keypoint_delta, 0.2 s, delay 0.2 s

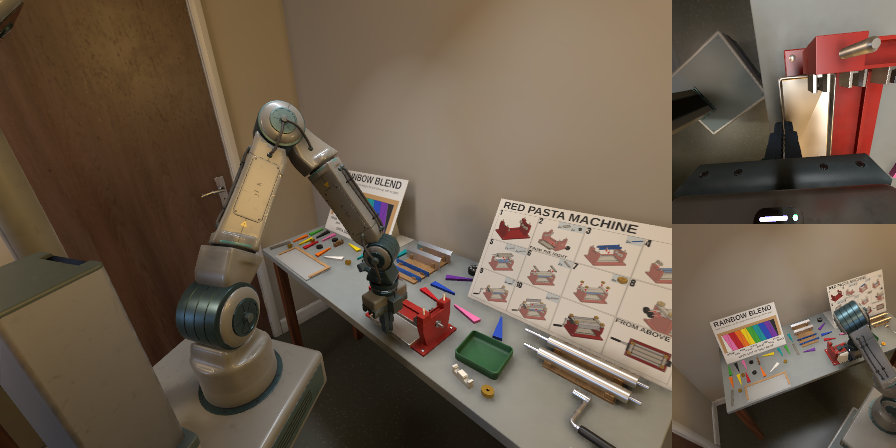R 63 562 628, 0 100 2, 81 -1 59, 2. Base. Camera 1371, -5 38 92, 99 13 0

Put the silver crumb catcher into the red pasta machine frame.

R533502523504500503496500498 B500500500
